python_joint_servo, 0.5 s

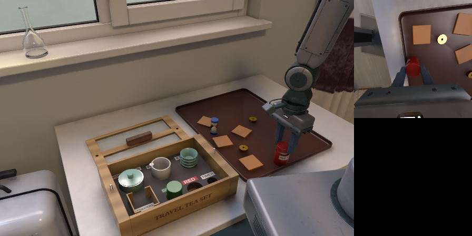R joints 10 30 16 143 -45 12 -61, 365 25 73, 0 0 -100, 94 33 0, 39. Torso joints 532. Base. Camera -236 413 594, 83 -10 -55, -12 -99 -1
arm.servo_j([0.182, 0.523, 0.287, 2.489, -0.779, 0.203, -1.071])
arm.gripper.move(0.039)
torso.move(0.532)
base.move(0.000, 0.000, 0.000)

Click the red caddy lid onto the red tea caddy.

arm.servo_j([0.136, 0.544, 0.239, 2.486, -0.804, 0.173, -1.043])
arm.gripper.move(0.031)
